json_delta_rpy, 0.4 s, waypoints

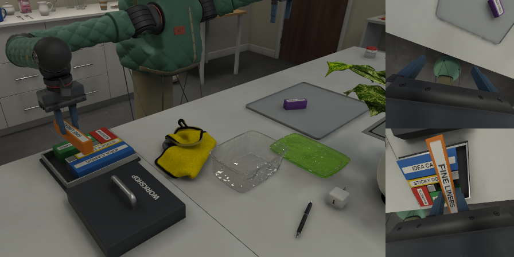R 554 -888 132, 0 1 -100, -5 -100 -1, 26. L 634 97 307, 0 0 -100, 0 -100 0, 110. Base. Camera 1334 -1222 573, -59 64 -50, 73 68 0

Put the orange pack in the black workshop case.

{"right": {"position": {"x": -13.7, "y": -49.1, "z": -33.5}, "rotation": {"roll": -0.3, "pitch": -0.3, "yaw": -1.5}, "grip": 0.00}, "left": {"position": {"x": -0.4, "y": -0.1, "z": -0.4}}}
